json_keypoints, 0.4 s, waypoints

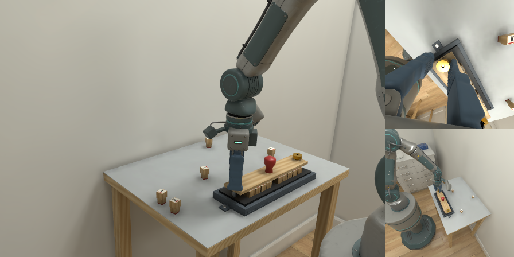R 434 -52 62, 0 0 -100, 57 -82 0, 35. Camera -35 643 494, 63 -70 -34, -74 -67 2
{"arm": {"points": [434.4, -51.3, 181.9, 418.6, -29.0, 61.9, 449.8, -74.0, 62.0]}}

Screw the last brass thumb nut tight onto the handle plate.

{"arm": {"points": [433.9, -54.4, 187.9, 418.5, -31.8, 67.9, 449.7, -76.7, 67.9]}}
